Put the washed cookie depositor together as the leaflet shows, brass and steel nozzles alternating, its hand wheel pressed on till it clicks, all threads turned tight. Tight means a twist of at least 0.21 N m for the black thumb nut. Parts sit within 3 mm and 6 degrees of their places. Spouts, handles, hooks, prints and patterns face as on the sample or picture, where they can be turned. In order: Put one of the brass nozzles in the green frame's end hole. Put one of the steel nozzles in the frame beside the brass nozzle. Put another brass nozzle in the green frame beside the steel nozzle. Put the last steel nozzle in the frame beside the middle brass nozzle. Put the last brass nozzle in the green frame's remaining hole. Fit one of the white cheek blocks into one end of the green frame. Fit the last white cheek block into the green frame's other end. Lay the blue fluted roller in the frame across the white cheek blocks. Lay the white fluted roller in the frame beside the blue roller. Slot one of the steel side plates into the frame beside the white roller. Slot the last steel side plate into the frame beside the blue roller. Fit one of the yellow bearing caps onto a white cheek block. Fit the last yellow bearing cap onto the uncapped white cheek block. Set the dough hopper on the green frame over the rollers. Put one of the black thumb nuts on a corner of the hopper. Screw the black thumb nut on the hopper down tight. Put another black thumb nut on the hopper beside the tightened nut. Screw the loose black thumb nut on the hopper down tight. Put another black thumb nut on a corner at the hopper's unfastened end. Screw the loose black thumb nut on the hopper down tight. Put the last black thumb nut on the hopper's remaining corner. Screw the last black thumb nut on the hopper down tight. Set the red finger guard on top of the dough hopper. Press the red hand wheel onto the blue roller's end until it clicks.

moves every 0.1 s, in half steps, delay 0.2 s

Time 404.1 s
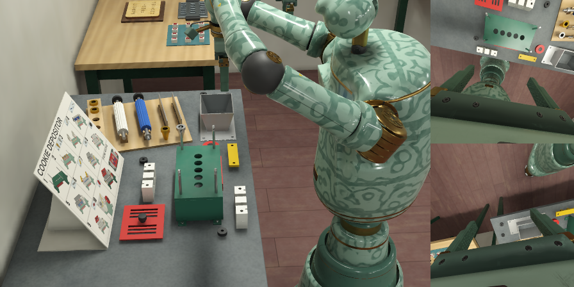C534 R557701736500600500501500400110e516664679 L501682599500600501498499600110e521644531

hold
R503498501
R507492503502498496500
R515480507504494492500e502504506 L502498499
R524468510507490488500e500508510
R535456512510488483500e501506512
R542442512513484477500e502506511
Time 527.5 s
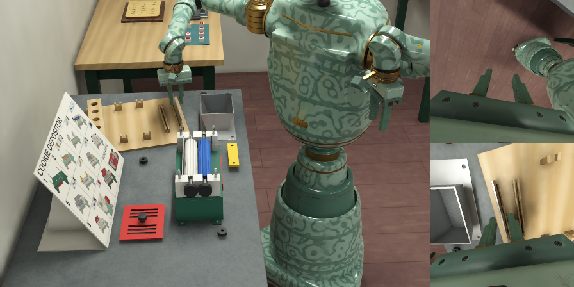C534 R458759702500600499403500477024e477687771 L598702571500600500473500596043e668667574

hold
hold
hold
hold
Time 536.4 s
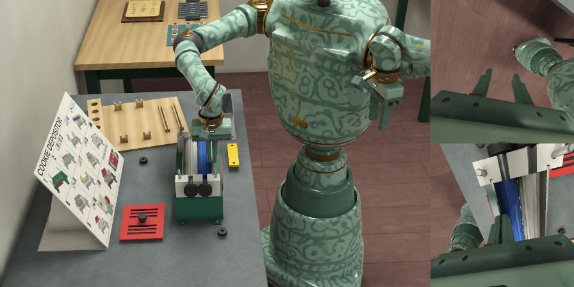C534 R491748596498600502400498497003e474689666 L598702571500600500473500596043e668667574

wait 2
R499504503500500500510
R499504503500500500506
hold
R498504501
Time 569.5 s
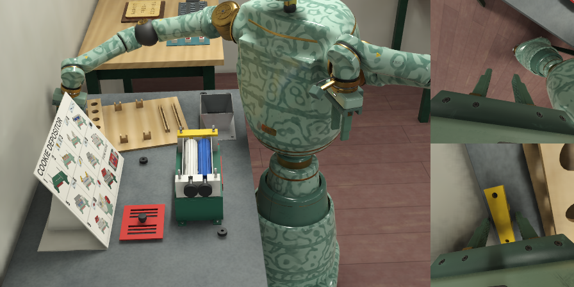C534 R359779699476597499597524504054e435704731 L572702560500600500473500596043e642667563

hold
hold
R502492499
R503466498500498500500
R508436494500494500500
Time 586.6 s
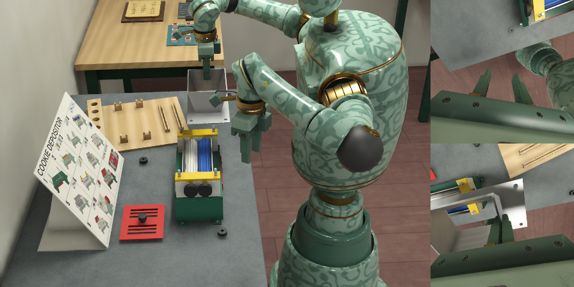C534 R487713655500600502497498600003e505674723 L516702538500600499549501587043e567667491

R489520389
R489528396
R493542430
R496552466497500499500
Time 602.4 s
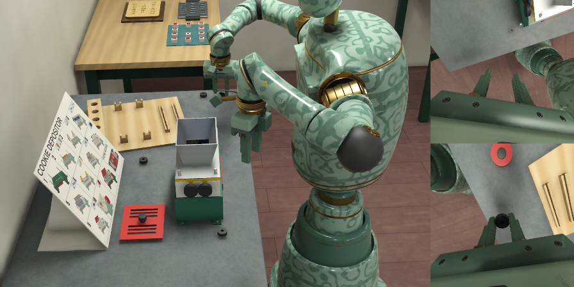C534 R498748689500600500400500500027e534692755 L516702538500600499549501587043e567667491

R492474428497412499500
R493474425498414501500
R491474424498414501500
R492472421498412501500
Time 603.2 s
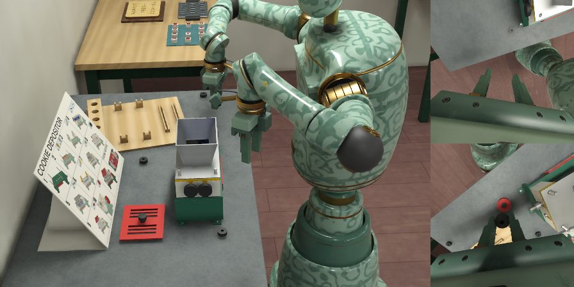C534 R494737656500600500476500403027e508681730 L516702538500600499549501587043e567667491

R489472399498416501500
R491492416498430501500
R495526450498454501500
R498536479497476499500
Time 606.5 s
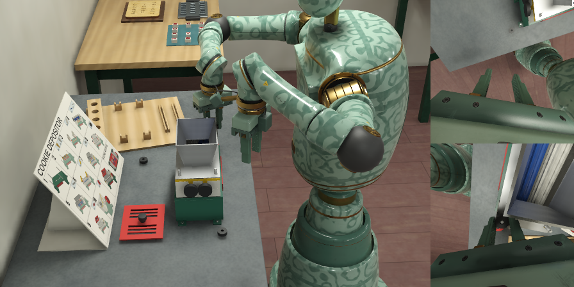C534 R492743631498600501407499462026e497692703 L516702538500600500549500587043e567667491

R498504501499610503500
R498504501499608503500
R498504501499608503500e502516499
R497504502499610503500e500506500
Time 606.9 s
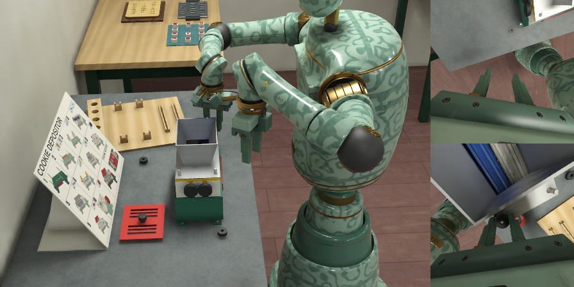C534 R492743631499600501405499532026e497698703 L516702538500600500549500587043e567667491

R497504502499610503500e501504502
R497504502499610503500e501500502
R497504502499610503500e500500500
R497504502501608502500e500498500
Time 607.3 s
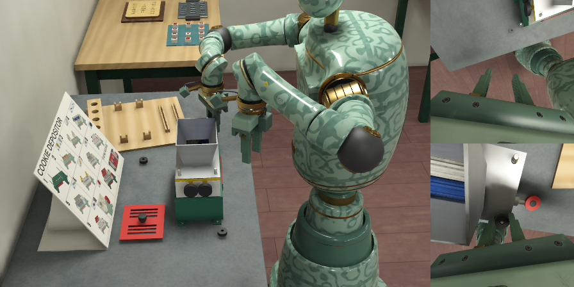C534 R492743631499600501466499594026e498701702 L516702538500600500549500587043e567667491

R497502502500608500500e500498500
R497502502500610500500e501502502
R497502502500610500500e500500500
R498502504499608503500e499500503
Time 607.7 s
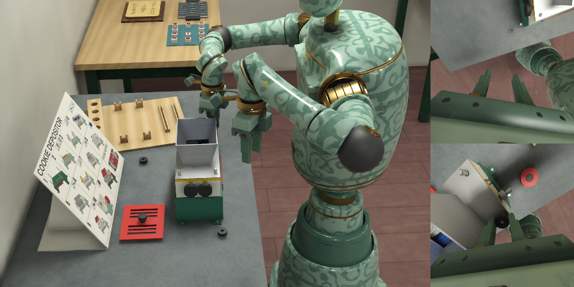C534 R492743631499600501545500589026e498700702 L516702538500600500549500587043e567667491

R498502504499610503500e501502502
R498502504498610501500e501504502
R498502504498608501500
R498502504498602501500
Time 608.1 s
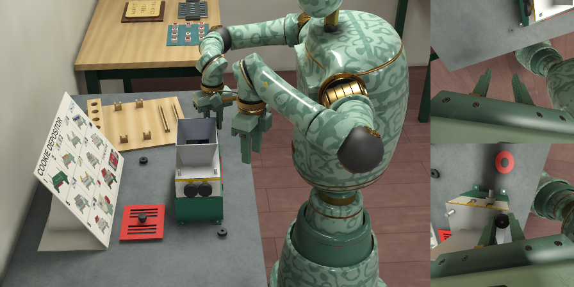C534 R492743631498600501592501539026e498700702 L516702538500600500549500587043e567667491

R498502504501566502500
hold
hold
hold
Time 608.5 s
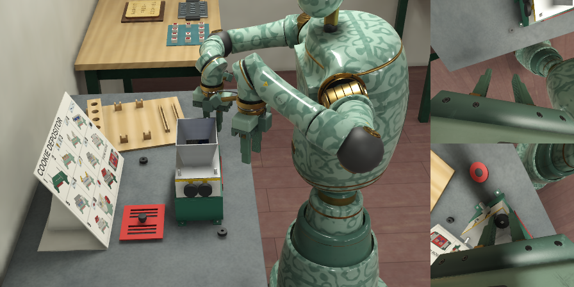C534 R492743631499600501593501463026e498704701 L516702538500600500549500587043e567667491

R498502504500458500510
R498502504500414500500
R498502504501396502500
R501498502501396502500
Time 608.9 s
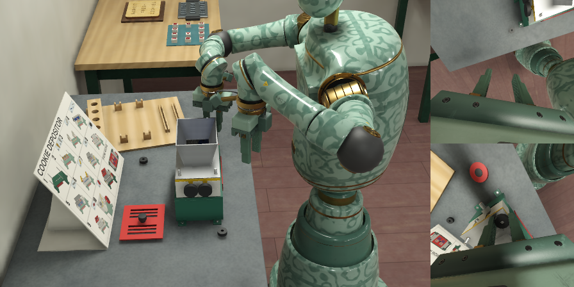C534 R492743631499600501596501473028e498703702 L516702538500600500549500587043e567667491

R502498499500396500500
R502498499500396500500
R500498500500396500500
R501498502502396499500
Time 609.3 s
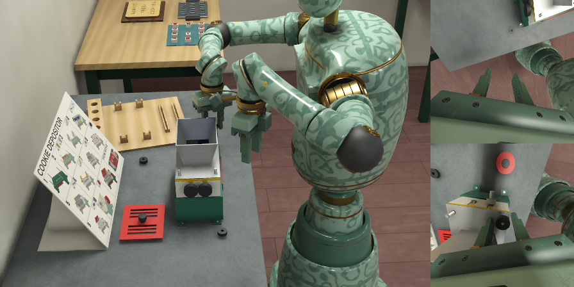C534 R491743631498600501592501540036e497696703 L516702538500600500549500587043e567667491

R503500501502398499500
R502500499500396500500
R500498500500396500500
R500498500500396500500
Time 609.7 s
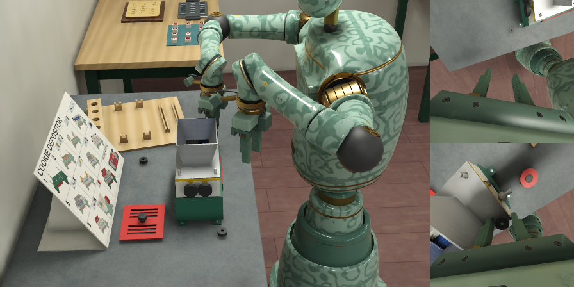C534 R491743631499600501527499596036e496689703 L516702538500600500549500587043e567667491

R500498500500396500500
R500498500500398500500
R502498499500398500500
R502500499500396500500e501484502
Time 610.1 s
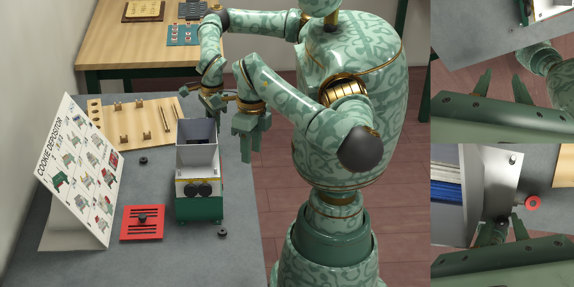C534 R491743631498600501451498587036e496682703 L516702538500600500549500587043e567667491

R501500502500396500500
R501500502500396500500
R500498500500396500500
R502498499502396499500
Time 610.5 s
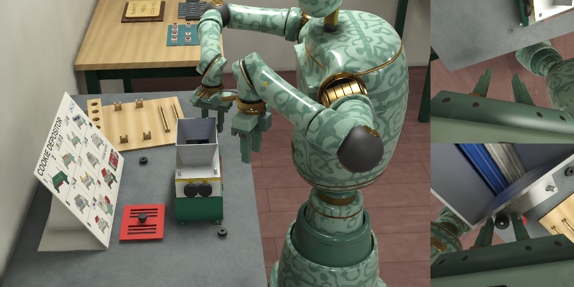C534 R491743631498600501404498528036e497678703 L516702538500600500549500587043e567667491

R502498499502396499500
R502498499500396500500
R500500500500396500500
R501500502500396500500
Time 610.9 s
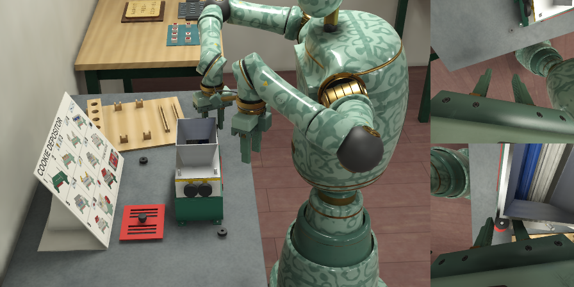C534 R491743631498600501408499461036e497673702 L516702538500600500549500587043e567667491

R501500502500396500500
R500498500500396500500
R500498500502396499500
R502498499500404500500
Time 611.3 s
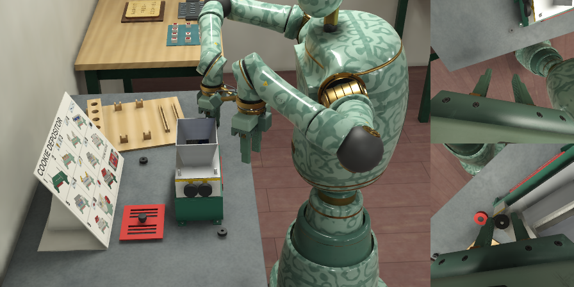C534 R491743631498600501472500404036e498669701 L516702538500600500549500587043e567667491

R502500499500440500500
R501500502
hold
R500498500500500500500
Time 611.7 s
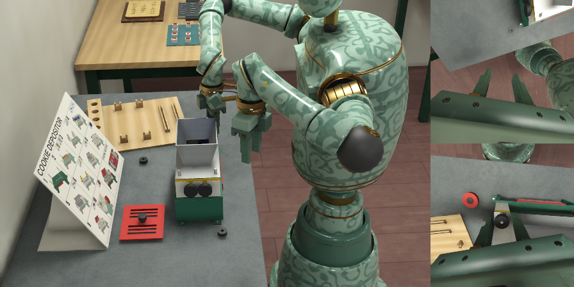C534 R491743631499600501536501407036e498666700 L516702538500600500549500587043e567667491

hold
hold
R501500502500544500480
R501500502500588500500
R502500499500604500500
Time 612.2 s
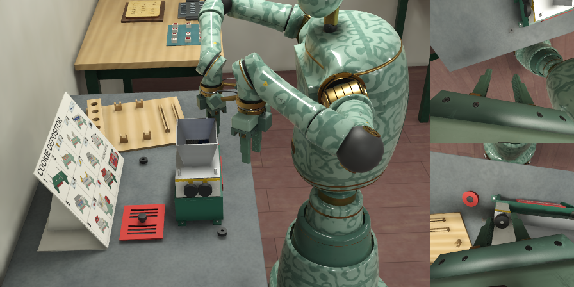C534 R491743631499600501533501406035e498666700 L516702538500600500549500587043e567667491

R502500499500606500500
R502500499498606501500e496524505
R502500499498606501500
R502500499500606500500
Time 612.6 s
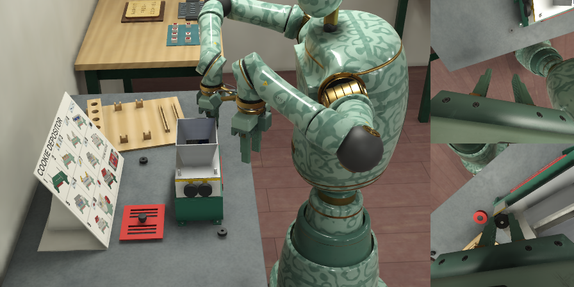C534 R491743631499600501467500406025e498669701 L516702538500600500549500587043e567667491

R502500499498604501500
R500500500498604501500
R500500500498606501500
R499500498498606501500
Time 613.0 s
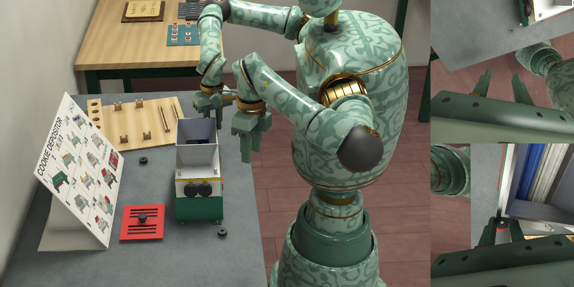C534 R491743631499600501406499467025e497673702 L516702538500600500549500587043e567667491

R499500498498606501500
R499500498498606501500
R499500498498606501500e499530506
R497500499498606501500
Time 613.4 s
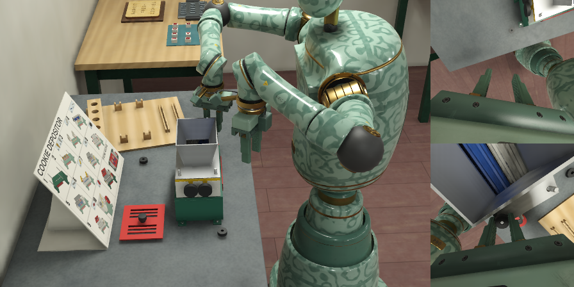C534 R492743631499600501410498544025e497678703 L516702538500600500549500587043e567667491

R497500499498606501500
R497500499499604503500
R497500499498606501500
R497498502498606501500
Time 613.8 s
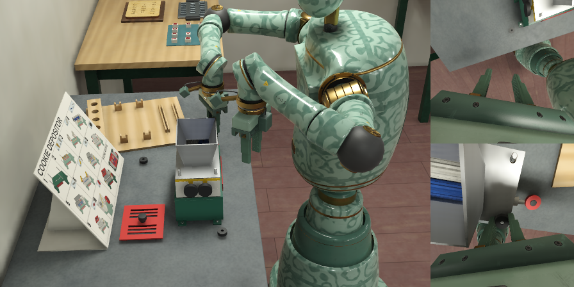C534 R492743631499600501468499595025e496684703 L516702538500600500549500587043e567667491

R497498502499606503500
R497498502499606503500
R497498502498606501500e503536501
R497498502498606501500
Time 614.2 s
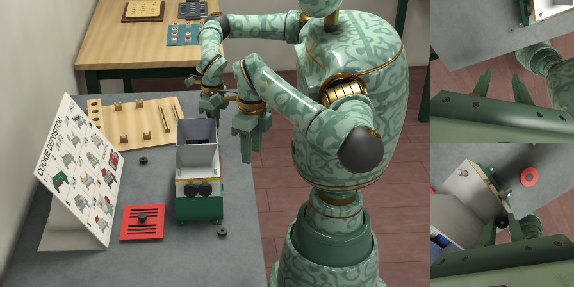C534 R492743631499600501536500593025e496689703 L516702537500600500549500587043e567667491

R497498502499606503500
R498498504499606503500
R498498504499604503500
R498498504499604503500
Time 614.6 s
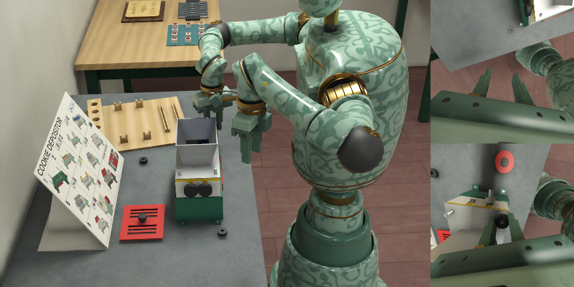C534 R492743631499600501595501530025e497696703 L516702538500600500549500587043e567667491

R498500504499598503500
R498498504501564502500
hold
hold
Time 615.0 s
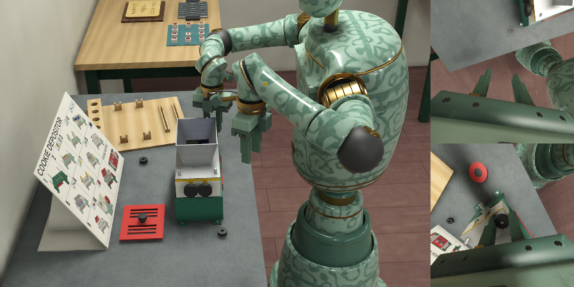C534 R492743630499600501591501459025e498703702 L516702538500600500549500587043e567667491

hold
R499498506501454502511
R498498504501410502500
R499498503501394502500
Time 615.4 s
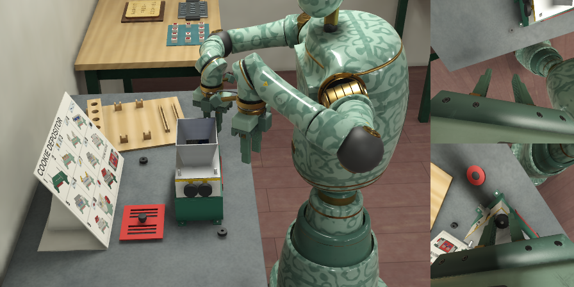C534 R492743630499600500591501458026e498704702 L516702538500600500549500587043e567667491

R502500499500394500500e496472505
R502498499502394499500
R501498502502394499500
R501498502500394500500
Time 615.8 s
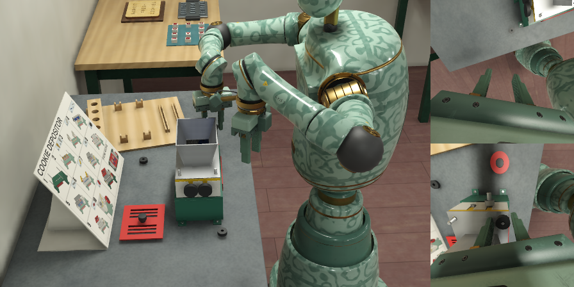C534 R491743631499600501594501535036e497697703 L516702538500600500549500587043e567667491

R500500500500394500500
R502500499500394500500
R502498499500394500500
R500498500500392500500
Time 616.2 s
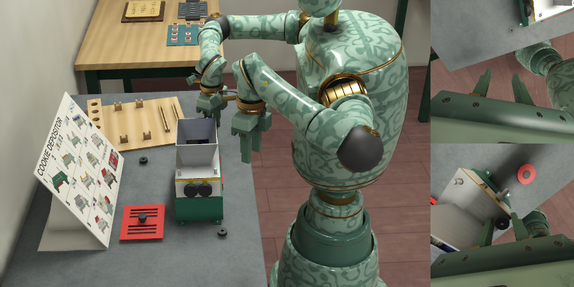C534 R491743631498600501540500592036e496690704 L516702538500600500549500587043e567667491

R500498500500392500500
R502498499500394500500
R503498501500394500500
R501498502500394500500e501482502
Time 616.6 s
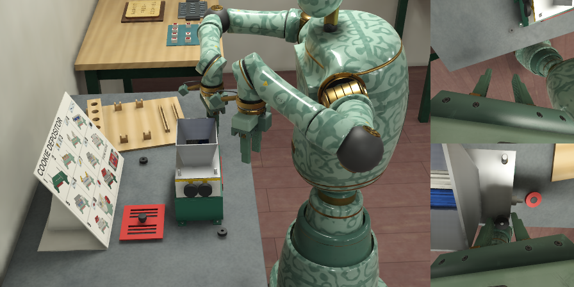C534 R491743631498600501471499596036e496683703 L516702538500600500549500587043e567667491

R500500500500394500500
R500500500500394500500
R500498500500394500500
R502498499500394500500
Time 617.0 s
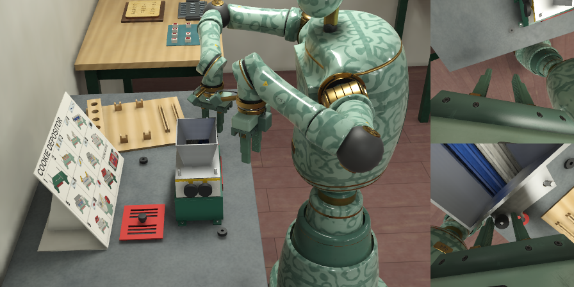C534 R491743631498600501407498537036e497679703 L516702538500600500549500587043e567667491

R502498499500394500500
R503500501502394499500
R500498500502394499500
R500498500500394500500
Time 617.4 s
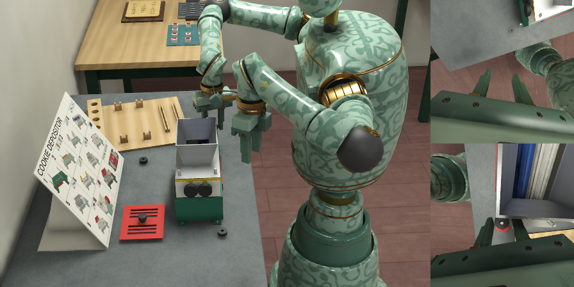C534 R491743631498600500405499468036e497674702 L516702538500600500549500587043e567667491

R500498500500392500500
R501500502500394500500
R501500502500394500500
R502500499500394500500
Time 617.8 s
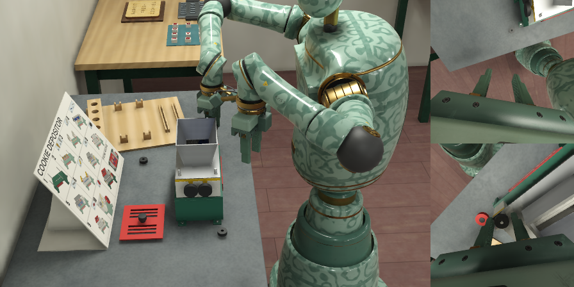C534 R491743631498600501466500406036e498669701 L516702538500600500549500587043e567667491

R502498499500400500500
R500498500500438500500
R501498502500478500500
hold
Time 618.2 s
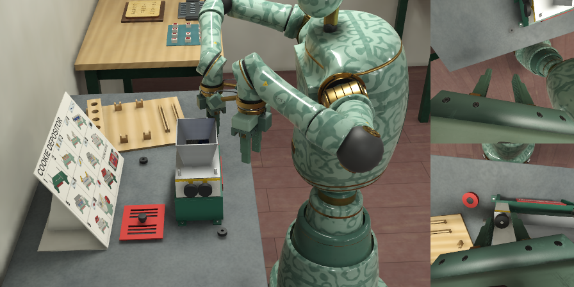C534 R491743631499600501539501408036e498666700 L516702538500600500549500587043e567667491

hold
R502500499500546500480
R500500500500590500500
R500500500500608500500
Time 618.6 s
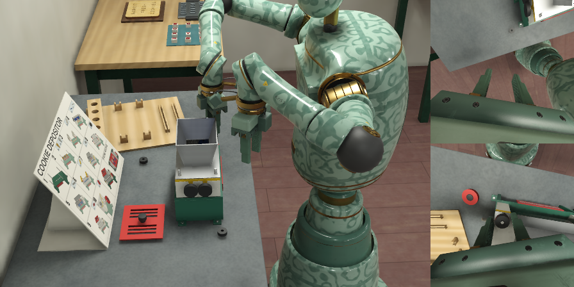C534 R491743631498600501539501408036e498666700 L516702538500600500549500587043e567667491

R500500500500610500500
R500500500500608500500
R500500500500608500500e496524505
R500500500500608500500
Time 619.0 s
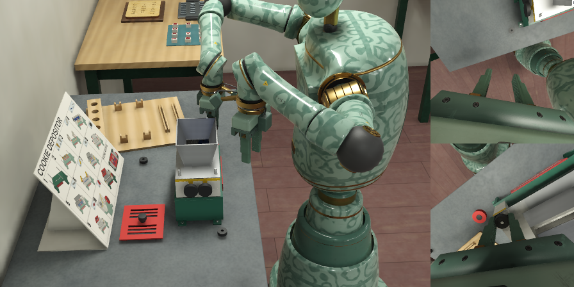C534 R491743631498600501461500408026e498668701 L516702538500600500549500587043e567667491

R500500500498608501500
R500500500498608501500
R500500500498608501500
R500500500498608501500
